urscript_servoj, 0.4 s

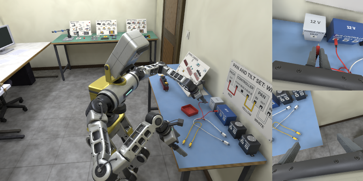R joints 57 47 -44 126 -121 86 33, 465 -135 974, 56 32 -77, 50 -87 0, 110. L joints 51 77 -59 109 -139 63 66, 509 442 883, 63 28 -72, 42 -91 1, 11. Torso joints 349. Base. Camera 551 -752 1627, -40 76 -51, 89 45 -2
servoj([0.9938, 0.8154, -0.7707, 2.1985, -2.1119, 1.5007, 0.5776]) # right
rq_move(0) # right
servoj([0.8814, 1.3496, -1.0219, 1.9067, -2.4271, 1.0981, 1.1522]) # left
rq_move(230) # left
set_torso([0.349])
set_base([0.000, 0.000, 0.0000])

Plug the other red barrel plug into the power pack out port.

servoj([0.8535, 1.2916, -1.0343, 1.8291, -2.5069, 1.1348, 1.2497]) # left
rq_move(255) # left
